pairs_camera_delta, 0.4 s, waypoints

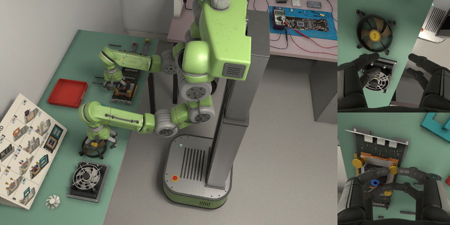R -292 -140 1634, 0 52 85, -100 5 -3, 14, tips 19 -15 131, 18 15 131, -18 6 129, -18 -5 130. L -299 145 1344, 0 58 82, 100 -5 3, 61, tips 18 38 141, 18 -38 140, -18 -39 140, -18 39 140. Base. Camera 1295, 0 -58 -82

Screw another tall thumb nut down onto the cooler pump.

R: position x=+10 y=+3 z=+0 rotation rx=+0.4 ry=+21.4 rz=+29.8 grip=-14 thumb thumb_x=+0 thumb_y=+8 thumb_z=-3 index index_x=+0 index_y=-11 index_z=-6 middle middle_x=+0 middle_y=-9 middle_z=-5 ring ring_x=+0 ring_y=+9 ring_z=-5 | L: position x=+0 y=-1 z=+0 rotation rx=-0.1 ry=+0.4 rz=+0.4 grip=-1 thumb thumb_x=+0 thumb_y=+0 thumb_z=+0 index index_x=+0 index_y=+0 index_z=+0 middle middle_x=+0 middle_y=+0 middle_z=+0 ring ring_x=+0 ring_y=+0 ring_z=+0 | base forward=+1 left=-1 turn_left=+0.0
